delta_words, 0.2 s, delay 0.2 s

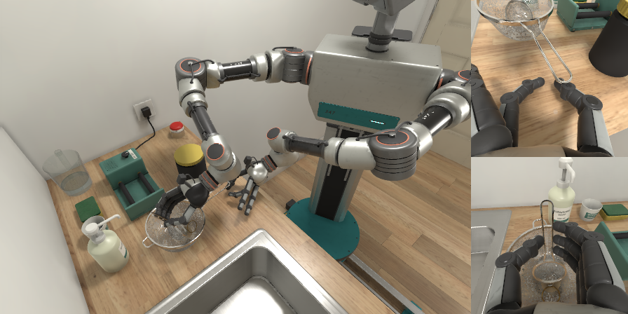R -234 647 440, -78 40 -49, -56 -8 83, 12, tips 0 -17 145, 23 14 146, 0 13 146, -23 11 146. L -53 728 606, -83 47 -29, -33 0 94, 14, tips 0 16 145, 23 -102 129, 0 -15 147, -23 -103 129. Base. Camera 769, -3 68 73, 100 5 0

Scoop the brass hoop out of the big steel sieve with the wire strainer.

R right 5 away 4 tipaway 0 close 12t500522490i500489496m500487494r500486494 L right 0 open 1t500500500i500500500m500500500r500500500 B500500500
